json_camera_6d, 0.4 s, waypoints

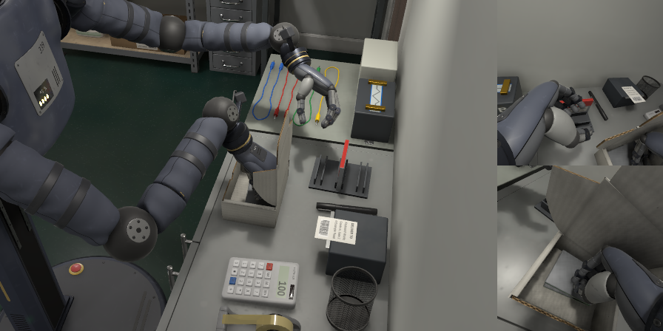R 22 47 1202, -13 68 72, 96 26 -7, 0, tips 14 42 123, 22 51 126, 4 49 125, -12 51 121, -28 53 110. L 152 -106 1220, -17 98 -11, -97 -15 17, 34, tips 15 -22 124, 21 -71 125, 4 -71 125, -13 -71 121, -27 -74 109. Camera 883, 0 -74 -67
{"right": {"position": [0.022, 0.047, 1.202], "rotation": [0.230, -0.684, 0.692, 0.964, 0.256, -0.067], "gripper": 0.000, "thumb": [0.014, 0.042, 0.123], "index": [0.022, 0.051, 0.126], "middle": [0.004, 0.049, 0.125], "ring": [-0.012, 0.051, 0.121], "little": [-0.028, 0.053, 0.110]}, "left": {"position": [0.152, -0.106, 1.220], "rotation": [-0.146, -0.139, -0.980, -0.974, -0.153, 0.166], "gripper": 0.034, "thumb": [0.015, -0.022, 0.124], "index": [0.021, -0.071, 0.125], "middle": [0.004, -0.071, 0.125], "ring": [-0.013, -0.071, 0.121], "little": [-0.027, -0.074, 0.109]}}

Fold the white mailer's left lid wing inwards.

{"right": {"position": [0.022, 0.048, 1.204], "rotation": [0.230, -0.685, 0.692, 0.965, 0.253, -0.070], "gripper": 0.000, "thumb": [0.014, 0.043, 0.123], "index": [0.022, 0.049, 0.125], "middle": [0.004, 0.049, 0.125], "ring": [-0.012, 0.051, 0.121], "little": [-0.028, 0.054, 0.110]}, "left": {"position": [0.154, -0.105, 1.220], "rotation": [-0.145, -0.147, -0.978, -0.974, -0.152, 0.168], "gripper": 0.035, "thumb": [0.015, -0.022, 0.124], "index": [0.021, -0.071, 0.125], "middle": [0.004, -0.072, 0.125], "ring": [-0.013, -0.071, 0.121], "little": [-0.027, -0.074, 0.109]}}
